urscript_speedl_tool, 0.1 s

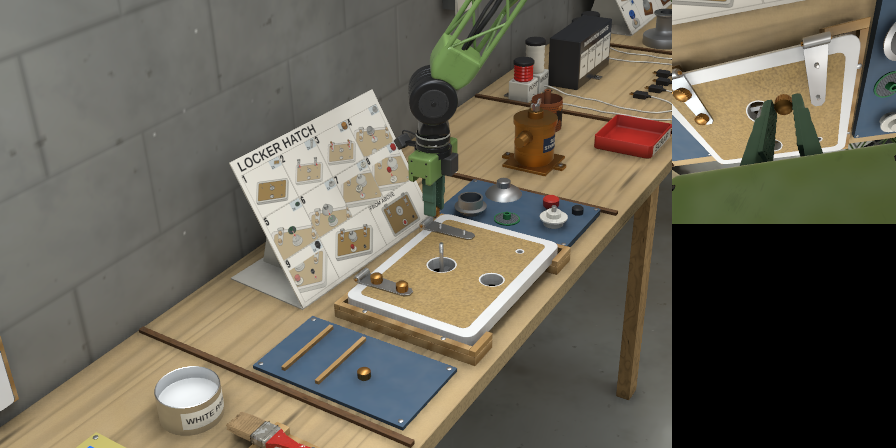R 131 868 1587, 0 100 0, 54 0 84, 21. Base. Camera 979, -3 48 87, 100 7 0

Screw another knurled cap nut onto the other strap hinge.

speedl(in_tool([0.031, 0.139, 0.059, 0.05, -0.02, -0.64]), a=5)
rq_move(216)
set_base([0.000, 0.000, 0.00])
